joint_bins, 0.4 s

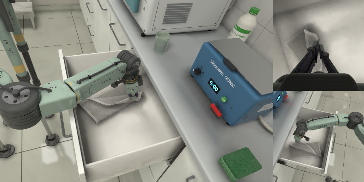R joints -31 87 -93 86 84 -72 38, 364 612 701, -7 24 -97, 98 -16 -12, 4. Torso joints 565. Camera 860 340 1380, -58 33 -75, 34 93 14

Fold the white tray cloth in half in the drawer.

119 134 137 148 123 132 138 0 127
